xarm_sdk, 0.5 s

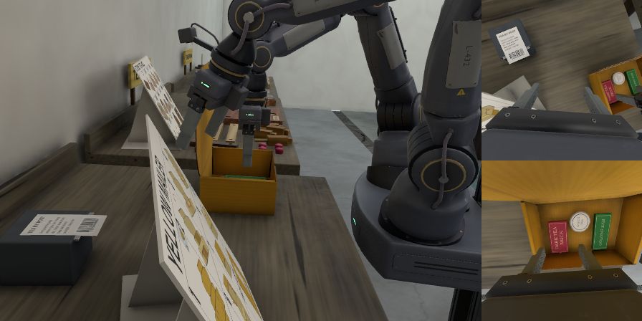R 431 67 112, 1 0 -100, 16 -99 0, 67. L 485 288 209, 40 -12 -91, -25 -97 2, 88. Base. Camera 284 1014 394, 16 -94 -29, -98 -18 5
right.set_servo_cartesian([431.4, 67.0, 112.1, 179.9, -0.3, 9.3])
right.set_gripper_position(515)
left.set_servo_cartesian([484.7, 288.3, 208.8, 179.0, -24.4, -14.3])
left.set_gripper_position(677)
base.move(0.0, 0.0, 0.0)

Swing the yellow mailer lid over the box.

right.set_servo_cartesian([465.4, 10.1, 215.0, 178.7, -3.9, 17.1])
right.set_gripper_position(677)
left.set_servo_cartesian([503.5, 244.9, 263.4, 181.2, -19.6, -15.3])
base.move(-0.2, 0.0, 0.0)
